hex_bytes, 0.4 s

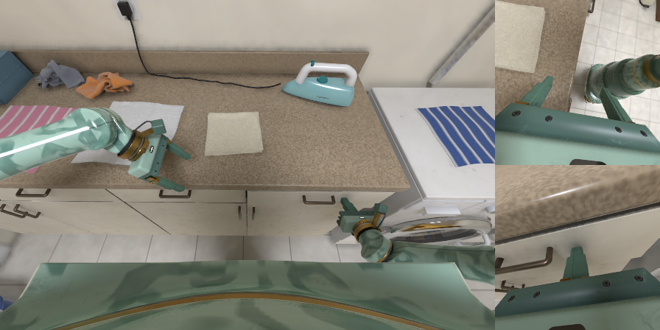R 341 654 255, -1 50 86, 100 1 1, 0. L -177 462 268, 57 82 0, -1 1 -100, 89. Base. Head 0 58. Camera 1460, 0 85 53, 100 0 0

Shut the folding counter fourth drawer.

83080E854800800800FFF800800800800800800301800800800800800
